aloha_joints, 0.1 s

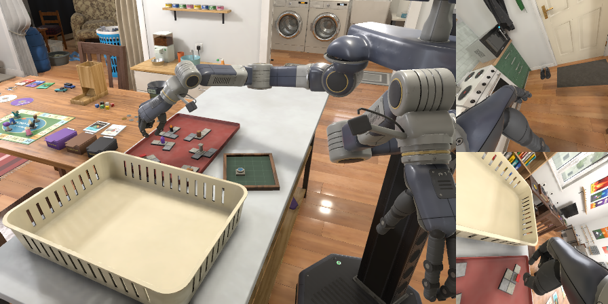R joints 66 81 -74 69 55 -62 -1, 599 -526 153, 3 -35 -94, 100 -3 4, 9, tips 16 29 123, 16 62 124, 6 43 73, -10 40 65, -21 39 59. L joints -37 83 48 94 -89 -96 17, 506 293 283, 10 -6 -99, -36 -93 2, 96, tips 15 12 123, 21 -106 124, 4 -106 125, -13 -107 122, -28 -104 102. Torso joints 520. Base. Camera 901 444 659, -45 -73 -51, -85 53 -1
[-0.643, 1.442, 0.839, 1.643, -1.545, -1.680, 0.302, 1.00, 0.015, 0.012, 0.123, 0.021, -0.106, 0.124, 0.004, -0.106, 0.125, -0.013, -0.107, 0.122, -0.028, -0.104, 0.102, 1.148, 1.410, -1.295, 1.209, 0.967, -1.083, -0.014, 0.09, 0.016, 0.029, 0.123, 0.016, 0.062, 0.124, 0.006, 0.043, 0.073, -0.010, 0.040, 0.065, -0.021, 0.039, 0.059, 0.520, 0.000, 0.000, 0.000]

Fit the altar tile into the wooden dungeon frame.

[-0.644, 1.438, 0.841, 1.646, -1.542, -1.678, 0.303, 1.00, 0.015, 0.012, 0.123, 0.021, -0.106, 0.124, 0.004, -0.106, 0.125, -0.013, -0.107, 0.122, -0.028, -0.104, 0.102, 1.123, 1.378, -1.320, 1.009, 1.008, -0.932, -0.254, 0.19, 0.015, 0.023, 0.124, 0.015, 0.070, 0.125, 0.006, 0.043, 0.075, -0.010, 0.040, 0.066, -0.021, 0.039, 0.059, 0.522, 0.000, 0.000, 0.001]
